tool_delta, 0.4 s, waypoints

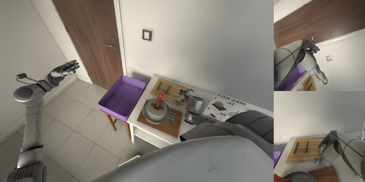R 302 631 446, -36 83 44, 78 1 63, 26, tips 14 21 134, 16 80 136, 7 47 80, -11 43 71. L -341 370 454, 90 -17 40, 34 -29 -90, 104, tips 9 10 133, 25 -112 135, 7 -113 135, -11 -113 131. Camera 815, 0 79 61, 100 0 0

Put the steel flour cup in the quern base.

R423599562496491504501t500500500i500500500m500500500r500500499 L500500500
